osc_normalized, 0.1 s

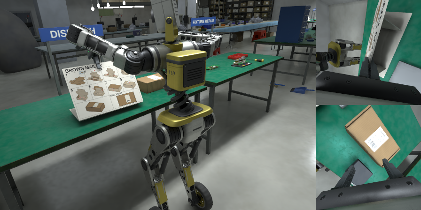R 444 -257 221, 34 5 -94, 87 -38 30, 80. L 417 269 277, -48 -1 -88, 88 4 -48, 3. Base. Camera -812 664 552, 77 -50 -40, -56 -82 -4

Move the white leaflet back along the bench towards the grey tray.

[0.000, 0.000, 0.000, 0.000, 0.000, 0.000, -0.46, -0.001, -0.069, 0.001, 0.001, -0.001, 0.054, 0.93, 0.000, 0.000, 0.000]
